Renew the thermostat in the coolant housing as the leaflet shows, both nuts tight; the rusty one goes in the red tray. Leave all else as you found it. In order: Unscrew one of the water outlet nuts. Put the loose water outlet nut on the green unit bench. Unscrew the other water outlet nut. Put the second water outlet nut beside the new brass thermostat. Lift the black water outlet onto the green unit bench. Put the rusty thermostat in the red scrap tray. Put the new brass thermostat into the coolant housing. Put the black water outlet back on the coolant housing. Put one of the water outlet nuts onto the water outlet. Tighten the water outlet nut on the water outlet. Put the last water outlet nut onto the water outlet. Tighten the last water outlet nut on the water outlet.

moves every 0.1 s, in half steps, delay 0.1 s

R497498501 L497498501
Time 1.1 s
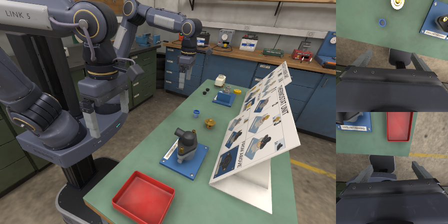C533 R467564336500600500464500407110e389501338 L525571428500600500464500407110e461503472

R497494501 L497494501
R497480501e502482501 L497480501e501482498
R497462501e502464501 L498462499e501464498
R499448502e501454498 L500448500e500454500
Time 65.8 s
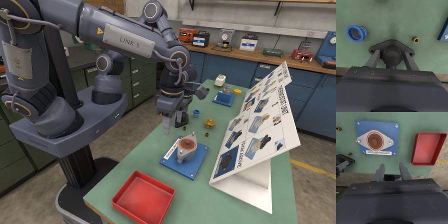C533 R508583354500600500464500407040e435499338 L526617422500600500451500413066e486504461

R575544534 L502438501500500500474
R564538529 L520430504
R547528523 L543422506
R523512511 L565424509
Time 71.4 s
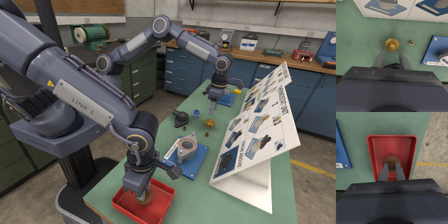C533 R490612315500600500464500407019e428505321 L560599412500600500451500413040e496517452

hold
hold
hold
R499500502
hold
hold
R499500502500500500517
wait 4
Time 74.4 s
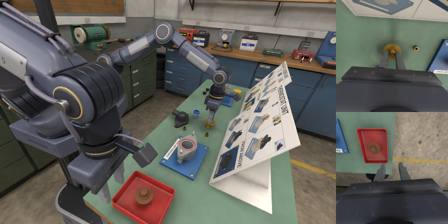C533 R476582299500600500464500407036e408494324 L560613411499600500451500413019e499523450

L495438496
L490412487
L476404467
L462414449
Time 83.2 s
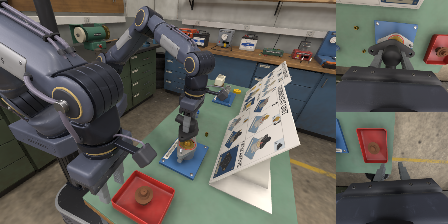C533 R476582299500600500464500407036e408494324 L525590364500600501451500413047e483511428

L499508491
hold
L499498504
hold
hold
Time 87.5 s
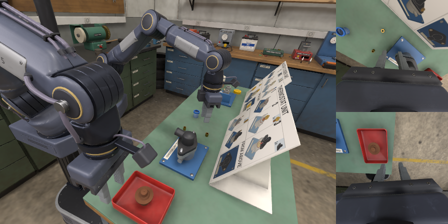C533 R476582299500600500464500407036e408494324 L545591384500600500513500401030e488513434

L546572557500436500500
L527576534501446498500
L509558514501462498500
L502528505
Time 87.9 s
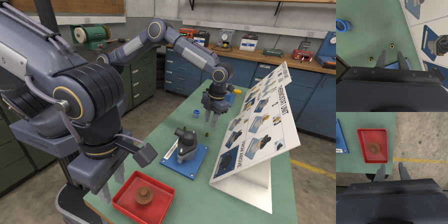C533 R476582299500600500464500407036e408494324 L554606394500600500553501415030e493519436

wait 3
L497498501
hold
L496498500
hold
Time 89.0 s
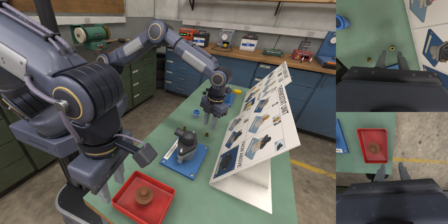C533 R476582299500600500464500407036e408494324 L554608394500600500556500417030e494520436

L496570500
L499552502498496499470
L499530502
hold
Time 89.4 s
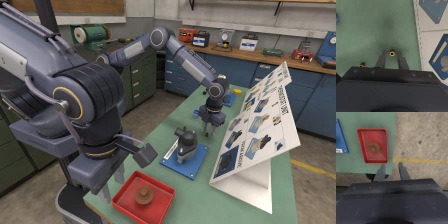C533 R476582299500600500464500407036e408494324 L553619393500600500561501421030e496525433

hold
hold
hold
hold
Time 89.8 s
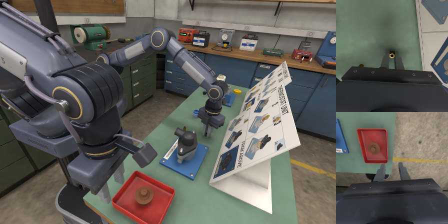C533 R476582299500600500464500407036e408494324 L553621393500600500562500421012e496526433

hold
L499488502
L496470500500494500500
L484440487500460500500
L466416472500422500500
L449402454500400500500
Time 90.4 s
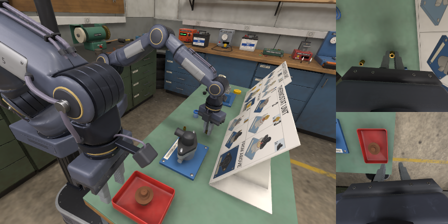C533 R476582299500600500464500407036e407494324 L552615392500600500570500429012e494522433

L440404446500394500500
L435412442500390500500
L436424445500392500500
L446450453499398502500
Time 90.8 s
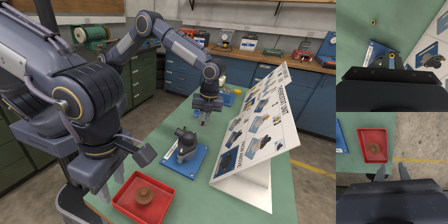C533 R476582299500600500464500407036e408494324 L541596381500600500600500495012e481511426

L460484465499410502500
L479520483500444500500
L493540497500478500500
L499532504
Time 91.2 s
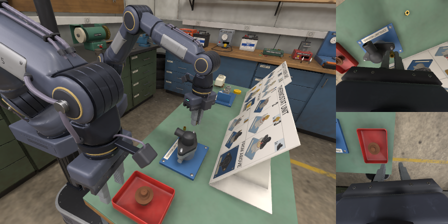C533 R476582299500600500464500407036e408494324 L532592373500600500585500553012e474508420

hold
hold
hold
L499506502
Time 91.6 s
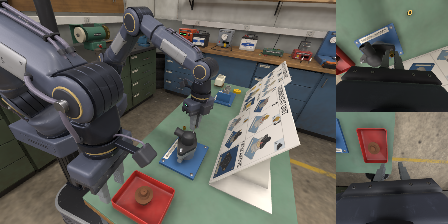C533 R476582299500600500464500407036e408494324 L532596373500600500584500555012e474509419

L500512500
L500518500
L499516502
L499510504
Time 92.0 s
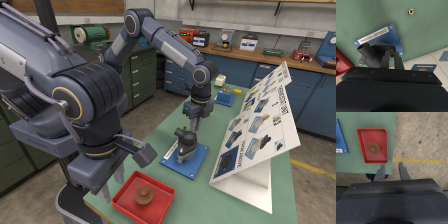C533 R476582299500600500464500407036e408494324 L533599373500600500584500554012e475510418

hold
hold
L497506501
L497514501500506500500
L499512502500544500500e517506511
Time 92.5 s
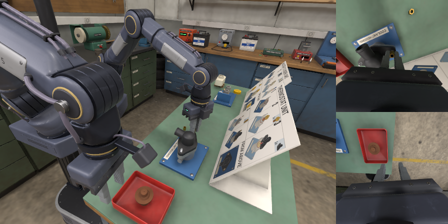C533 R476582299500600500464500407036e408494324 L533600373500600500584500554012e475511418

L499504502500584500500
L499502502500606500500
L499502502500612500500
L499502502500614500500
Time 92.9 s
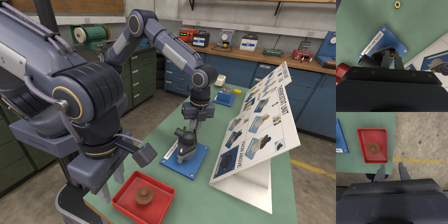C533 R476582299500600500464500407036e408494324 L532601373500600500598500518012e478511421

L501502503500612500500
L501502503500612500500
L501502503500610500500
L502502501498614499500
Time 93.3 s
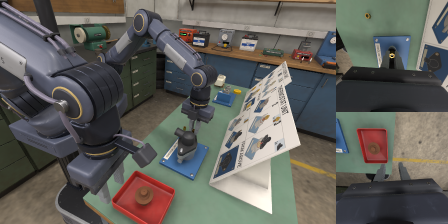C533 R476582299500600500464500407036e408494324 L532601373500600500581500442012e482512425

L502502501498612499500
L502502501500612500500
L503502499500614500500
L503502499498612499500
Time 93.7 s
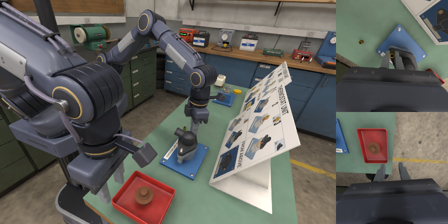C533 R476582299500600500464500407036e408494324 L532601374500600500515500401012e486513429

L503502499498612499500e526520521
L503502499498610499500
L503502497498612499500
L503502497500612500500
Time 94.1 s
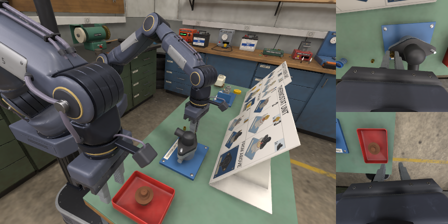C533 R476582299500600500464500407036e408494324 L532601374500600500431500427012e490516434

L501502496498614499500
L501502496498610499500
L501502496498612499500
L500502496497612501500
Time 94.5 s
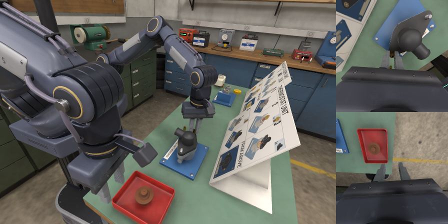C533 R476582299500600500464500407036e408494324 L532601374500600501400500498012e493518437

L500502496497614501500
L500502496498612499500
L499502497498612499500
L497502497497614501500
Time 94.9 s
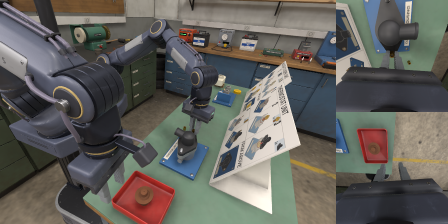C533 R476582299500600500464500407036e408494324 L533602374500600501429499570012e496521439

L497502497497612501500e519524512
L497502497497614501500
L496502499499610502500
L496502499500614500500
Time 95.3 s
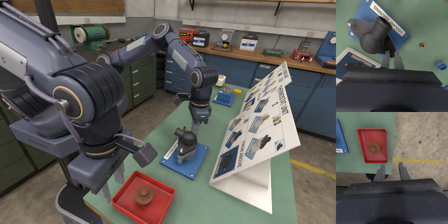C533 R476582299500600500464500407036e408494324 L533602374500600501492499600012e499525442

L498502499499604502510
L498502499499568502509
hold
hold
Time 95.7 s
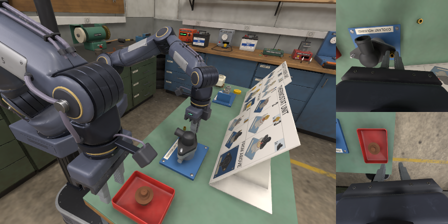C533 R476582299500600500464500407036e408494324 L533602373500600500564500577012e501528443

L497502501
hold
L499498504498494499500
L499498502498454499500
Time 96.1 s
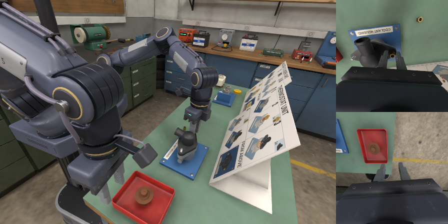C533 R476582299500600500464500407036e408494324 L532602373499600500566500575021e501528443

L499498502500410500500e496494494
L497498501500390500500
L499498502500386500500
L499498502500384500500
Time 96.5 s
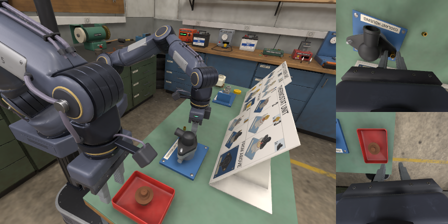C533 R476582299500600500464500407036e408494324 L532602373500600500519500598021e500526443

L499498502500384500500
L499498502500382500500
L499496502500384500500
L497498501500384500500
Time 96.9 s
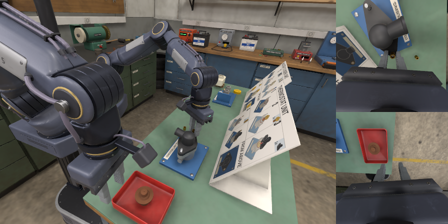C533 R476582299500600500464500407036e408494324 L533602373500600500440500580021e497522440

L497498503500382500500e488490487
L499498504500382500500
L499498502500382500500
L499498502500384500500
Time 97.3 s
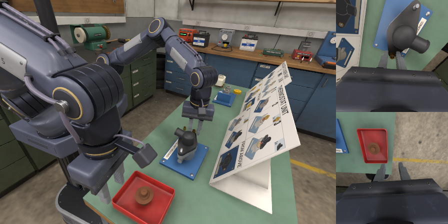C533 R476582299500600500464500407036e408494324 L532602373500600500400500509021e494519437

L497498501500382500500
L499498502500386500500
L499498504500384500500
L499498504500382500500
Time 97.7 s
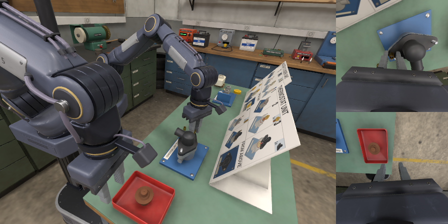C533 R476582299500600500464500407036e408494324 L533602373500600500426500432021e490516434

L497498501500384500500
L499498502500382500500e489494485
L499498502500392500500
L499498504500430500500
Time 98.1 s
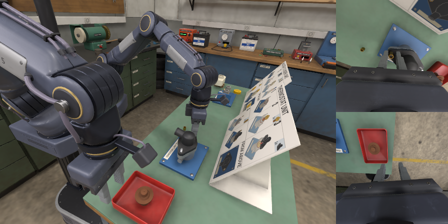C533 R476582299500600500464500407036e408494324 L532602373500600500491500400021e486514430

hold
L499498504498496499500
L499498502498500499479
hold
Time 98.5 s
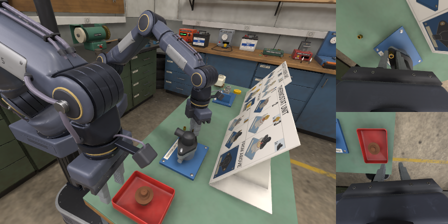C533 R476582299500600500464500407036e408494324 L532602373500600500532500405021e485513429

hold
hold
hold
hold
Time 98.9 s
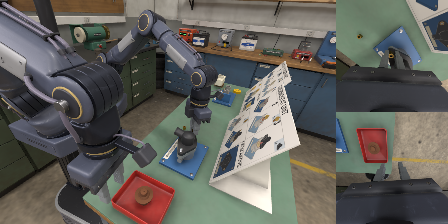C533 R476582299500600500464500407036e408494324 L532602374500600500532500405013e485513429

hold
hold
L500500500498546499500
L500500500498594499500
L500500500500618500500
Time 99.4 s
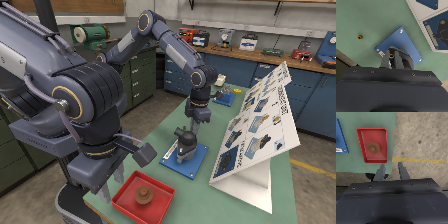C533 R476582299500600500464500407036e408494324 L532602374500600500530500405012e486513429

L500500500500618500500
L500500500498616499500
L500500500498620499500
L500500500500618500500
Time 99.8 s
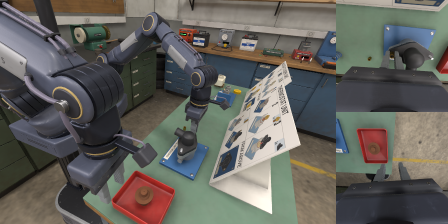C533 R476582299500600500464500407036e408494324 L532602374500600500442500418012e489515433

L500500500500616500500
L501500498500616500500
L500500500500616500500
L500500500497620501500e521524517
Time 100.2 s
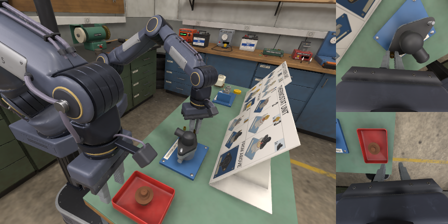C533 R476582299500600500464500407036e408494324 L532602374500600501401500487012e493518436

L500500500497620501500
L500500500498618499500
L500500500498620499500
L501500498498620499500
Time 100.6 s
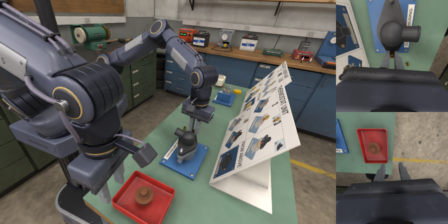C533 R476582299500600500464500407036e408494324 L532602374500600500424499565012e496521440

L501500498498616499500
L501500498498618499500
L501500498498616499500e517524511
L501500498500618500500
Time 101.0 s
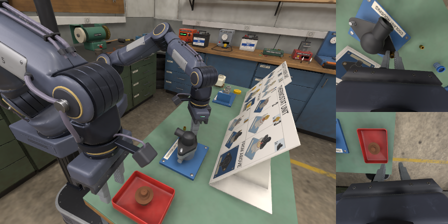C533 R476582299500600500464500407036e408494324 L532602374500600500498500600012e498524442

L501500498500612500510
L501500498498572499509
L501500498498528499500
L501500498498506499500
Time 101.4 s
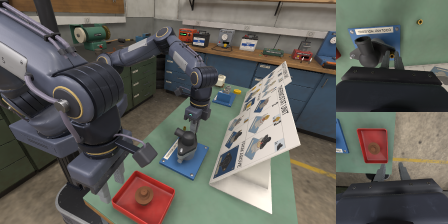C533 R476582299500600500464500407036e408494324 L532602374500600501562500579012e501528443

hold
hold
L497496503500492500500
L499498504500454500500
